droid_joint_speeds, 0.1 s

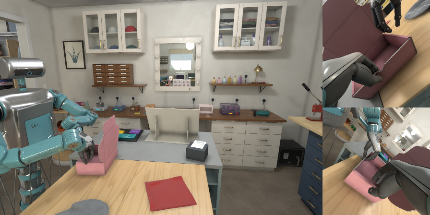R joints 57 34 -42 80 95 -82 -61, 508 -149 102, 0 18 -98, -1 98 18, 23, tips 15 28 124, 21 65 125, 5 66 125. L joints 59 16 -80 116 16 -100 82, 426 3 57, 7 -1 -100, -100 4 -7, 0, tips 16 -41 124, 23 -53 125, 4 -51 125. Torso joints 347. Base. Camera 1005 -979 585, -12 97 -22, 99 12 -1

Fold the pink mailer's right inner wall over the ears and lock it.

[-0.10, 0.00, -0.01, -0.07, -0.02, 0.06, -0.14, 0.76, 0.000, 0.000, 0.000, 0.000, 0.000, 0.000, 0.000, 0.000, 0.000, 0.00, 0.00, 0.00, 0.00, 0.00, 0.00, 0.00, 1.00, 0.000, 0.000, 0.000, 0.000, 0.000, 0.000, 0.000, 0.000, 0.000, 0.000, 0.000, 0.000, 0.00]
